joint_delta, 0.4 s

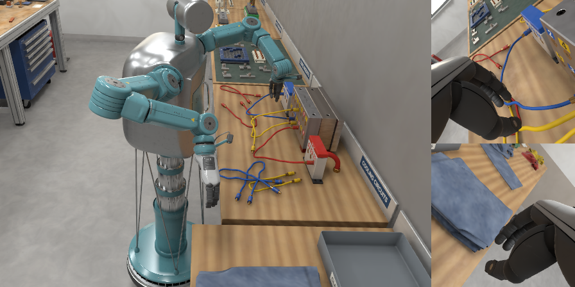R joints 42 114 -55 141 55 -79 114, 273 -505 238, 0 0 -100, 34 -94 0, 27, tips 15 26 124, 21 68 125, 4 68 125. L joints 108 47 -120 105 82 -104 167, 429 358 200, 7 3 -100, 35 -94 0, 28, tips 15 -25 124, 21 -68 126, 4 -69 126. Torso joints 403. Base. Camera 406 -1368 987, -12 84 -54, 98 18 6

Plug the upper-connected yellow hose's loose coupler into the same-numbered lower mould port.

R501502501504500498502501t500499499i500501500m500500500 L501503499502499500499501t500500500i500500500m500500500 B537446605
